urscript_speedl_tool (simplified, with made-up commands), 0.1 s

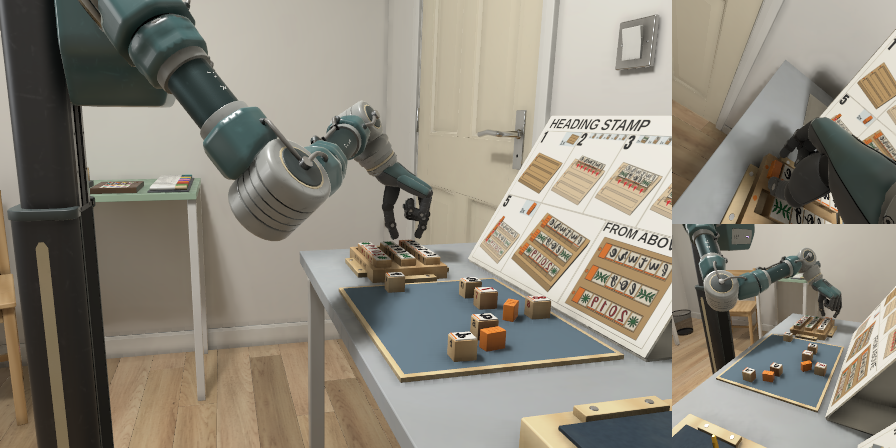R 135 212 971, 0 100 3, 98 0 18, 17, tips 16 24 124, 16 70 125, 7 43 69, -10 41 60, -22 40 54. Base. Camera 263, 0 20 98, 100 0 0

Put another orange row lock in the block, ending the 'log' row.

speedl(in_tool([-0.026, -0.004, -0.056, 0.00, 0.00, 0.00]), a=5)
rq_move(209)
set_thumb([-0.010, 0.003, -0.001])
set_index([0.000, 0.000, 0.000])
set_middle([0.000, 0.003, 0.012])
set_ring([0.006, -0.014, 0.008])
set_little([0.006, -0.005, 0.017])
set_base([0.000, 0.000, 0.00])
